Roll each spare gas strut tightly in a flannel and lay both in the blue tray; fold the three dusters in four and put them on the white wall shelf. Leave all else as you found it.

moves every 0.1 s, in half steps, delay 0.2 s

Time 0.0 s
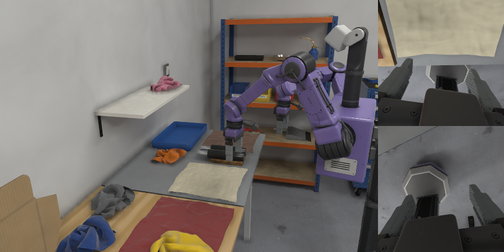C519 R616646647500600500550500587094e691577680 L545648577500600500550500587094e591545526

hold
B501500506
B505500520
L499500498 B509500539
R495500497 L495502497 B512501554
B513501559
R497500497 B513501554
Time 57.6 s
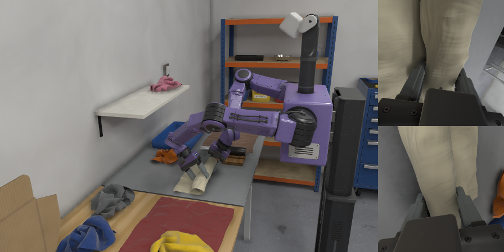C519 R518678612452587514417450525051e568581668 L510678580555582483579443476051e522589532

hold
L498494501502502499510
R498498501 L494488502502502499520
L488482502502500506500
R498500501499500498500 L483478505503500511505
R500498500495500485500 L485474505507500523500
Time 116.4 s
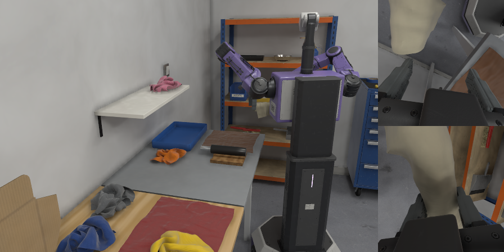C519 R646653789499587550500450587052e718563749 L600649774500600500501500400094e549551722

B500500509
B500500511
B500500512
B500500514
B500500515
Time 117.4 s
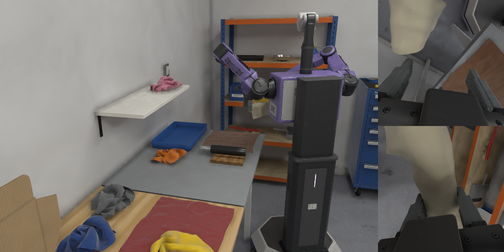C519 R635653788495587550492450586052e711563754 L591649768500600500510500401094e545551714

B500500517
B500500516
B500500516
B500500515
B500500513
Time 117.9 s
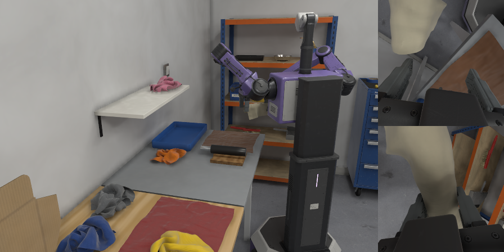C519 R627653786492587549486450585052e705563757 L584649764500600500517500401094e542551707

B500500511
R501494498 B500500510
B500500508
B500500506
B500500504
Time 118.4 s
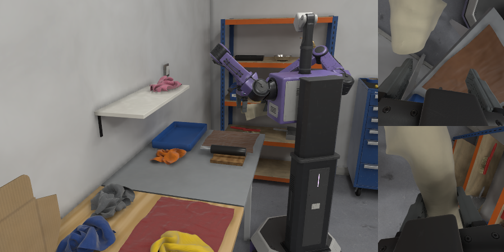C519 R622653785489587549483450585052e701563760 L580649761500600500521500402094e540551701

hold
R501494498 B500500501
B500500502
B500500505
B500500507
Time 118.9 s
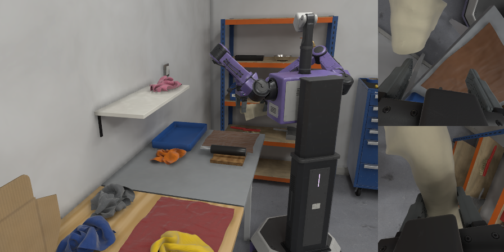C519 R621653785489587549482450585052e700563760 L579649760500600500522500402094e540551700

B500500509
B500500511
B500500513
B500500514
B500500515
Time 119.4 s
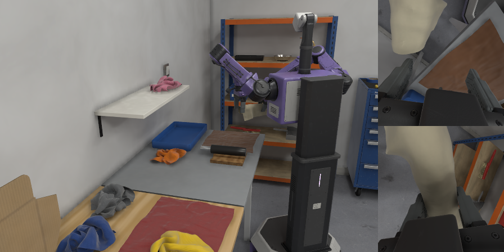C519 R617653784487587548479450584052e697563762 L576649758500600500525500403094e539551697

B500500516
B500500517
B500500518
B500500518
B500500518
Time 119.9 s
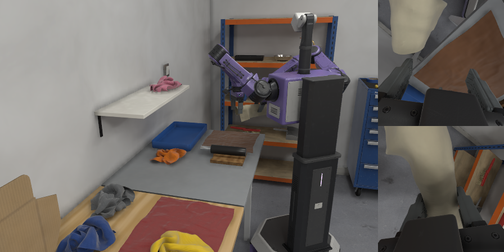C519 R610653781484587548474450583052e692563764 L571649753500600500531500405094e538551690

B500500517
B500500516
B500500515
B500500515
B500500513
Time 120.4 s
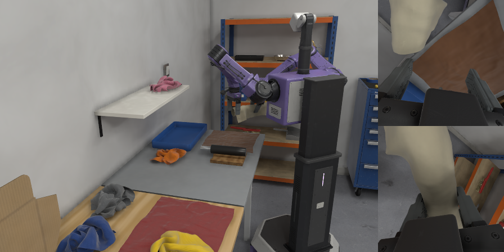C519 R603653779481587547469450581052e685563766 L565649748500600500537500407094e536551683

B500500512
B500500510
B500500508
B500500505
B500500503
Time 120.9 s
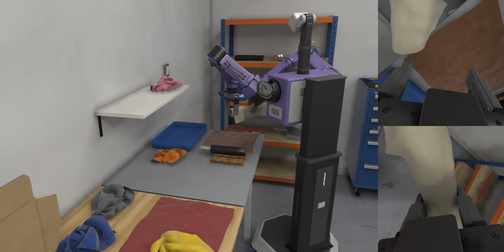C519 R598653776479587546465450579052e680563768 L562649744500600500541500409094e536551677

hold
B500500502
B500500503
B500500505
B500500507
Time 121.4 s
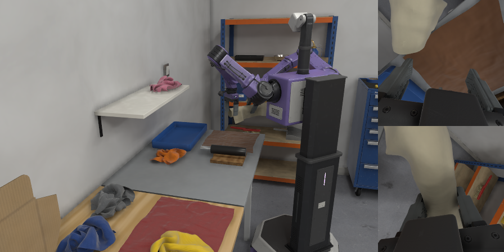C519 R597653776479587545464450579052e679563768 L561649743500600500542500409094e535551676

B500500510
B500500511
B500500513
B500500514
B500500516
